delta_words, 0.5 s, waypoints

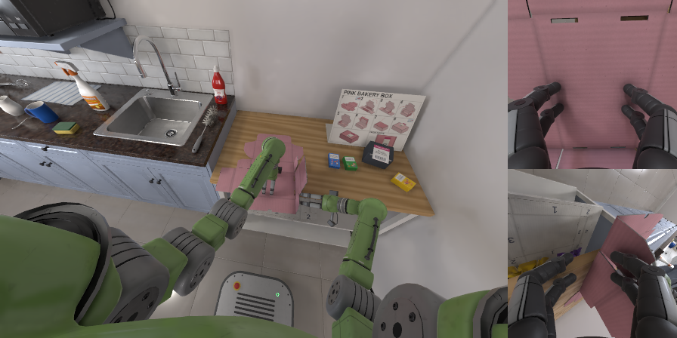R 246 706 361, -62 62 48, -77 -59 -23, 54, tips 18 -35 147, 18 34 147, -18 37 146, -18 -34 147. L 75 719 456, 0 100 0, 16 0 99, 92, tips 18 53 146, 18 -54 146, -18 -54 146, -18 56 146. Base. Camera 1536, 0 80 61, 100 0 0

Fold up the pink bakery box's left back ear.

R right 19 down 11 near 42 tipnear 15 ccw 1 tipleft 4 open 47t500477500i500524500m500524500r500476500 L left 7 up 14 away 4 tipnear 1 ccw 2 tipright 1 close 30t500487500i500520500m500521500r500477500
